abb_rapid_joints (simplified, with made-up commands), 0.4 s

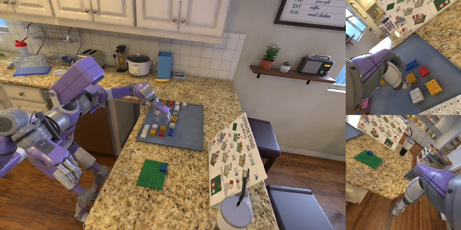R joints 140 80 -52 119 -84 108 -142, 382 -335 245, 0 0 -100, 100 0 0, 96, tips 15 -12 123, 21 106 124, 4 106 125, -13 107 122. L joints 106 60 -53 115 60 -93 54, 546 258 76, 1 -1 -100, -99 -15 -1, 41, tips 15 -19 124, 23 -74 125, 6 -74 125, -10 -40 66. Torso joints 338. Base. Camera 811 -610 782, -18 79 -58, 96 27 8
T_ROB_R: MoveAbsJ [140.4,80.3,-52.2,118.7,-83.6,108.0,-141.7], v10, fine, tool0;
T_ROB_R: g_MoveTo 96.0;
T_ROB_R: Set_thumb [14.9,-12.1,123.1];
T_ROB_R: Set_index [21.1,105.7,124.2];
T_ROB_R: Set_middle [4.0,106.3,125.3];
T_ROB_R: Set_ring [-12.5,106.7,121.6];
T_ROB_L: MoveAbsJ [105.6,59.7,-52.5,114.8,59.7,-92.9,53.7], v10, fine, tool0;
T_ROB_L: g_MoveTo 40.5;
T_ROB_L: Set_thumb [15.3,-18.7,124.2];
T_ROB_L: Set_index [23.2,-74.0,125.3];
T_ROB_L: Set_middle [6.3,-74.4,125.1];
T_ROB_L: Set_ring [-9.7,-40.5,65.9];
Set_torso [337.7];
Set_base [0.0,0.0,0.0];

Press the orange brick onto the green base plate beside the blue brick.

T_ROB_R: MoveAbsJ [140.5,80.2,-52.2,118.7,-83.6,108.1,-141.6], v10, fine, tool0;
T_ROB_L: MoveAbsJ [99.7,76.2,-47.1,115.4,68.0,-84.4,43.5], v300, fine, tool0;
T_ROB_L: g_MoveTo 40.3;
T_ROB_L: Set_thumb [15.4,-18.5,124.2];
T_ROB_L: Set_index [23.2,-73.9,125.3];
T_ROB_L: Set_middle [6.1,-74.4,125.0];
T_ROB_L: Set_ring [-9.7,-40.5,65.8];
Set_base [0.1,-0.1,0.0];
